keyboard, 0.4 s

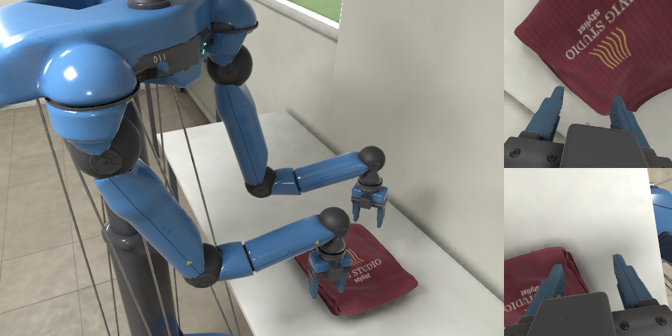R 210 860 697, 4 100 -5, -97 2 -25, 65. L 374 832 944, 13 99 -1, -86 12 50, 62. Base. Camera 1050, 1 56 83, 100 -2 0

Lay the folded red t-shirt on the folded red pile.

R> a23 r4 w6 k2 q15 l1 z3 L> a21 r10 w40 k3 q8 z8
